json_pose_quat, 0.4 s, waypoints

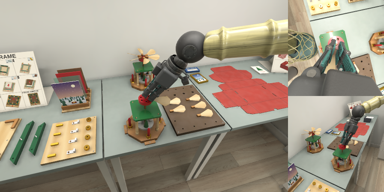R 554 63 216, 5 50 -87, 99 -13 -2, 11. Camera 133 14 574, 74 13 -66, 17 -99 0
{"arm": {"position": [0.554, 0.063, 0.216], "rotation": [0.178, -0.726, -0.637, -0.189], "gripper": 0.011}}

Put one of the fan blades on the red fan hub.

{"arm": {"gripper": 0.027}}
